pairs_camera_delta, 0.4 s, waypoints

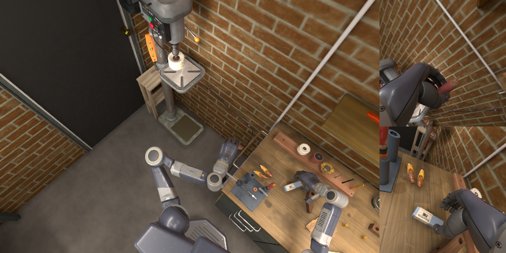R 597 312 1187, 1 43 90, -30 -86 41, 44, tips 15 18 125, 21 76 125, 4 77 125, -12 77 122, -27 79 109. L 225 95 1097, 33 -27 91, -31 88 37, 18, tips 15 -30 124, 21 -63 125, 4 -63 125, -13 -62 121, -28 -60 110. Base. Camera 1295, -1 -43 -90

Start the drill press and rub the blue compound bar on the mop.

R: position x=+1 y=+1 z=-1 rotation rx=+0.3 ry=+0.5 rz=+0.0 grip=+1 thumb thumb_x=+0 thumb_y=+0 thumb_z=+0 index index_x=+0 index_y=+1 index_z=+0 middle middle_x=+0 middle_y=+0 middle_z=+0 ring ring_x=+0 ring_y=+0 ring_z=+0 little little_x=+0 little_y=+0 little_z=+0 | L: position x=+1 y=+0 z=+0 grip=-15 thumb thumb_x=+3 thumb_y=-31 thumb_z=-13 index index_x=-1 index_y=+18 index_z=-6 middle middle_x=+0 middle_y=+9 middle_z=-4 ring ring_x=+1 ring_y=+4 ring_z=-1 little little_x=+0 little_y=+0 little_z=+0 | base forward=+0 left=+0 turn_left=+0.0
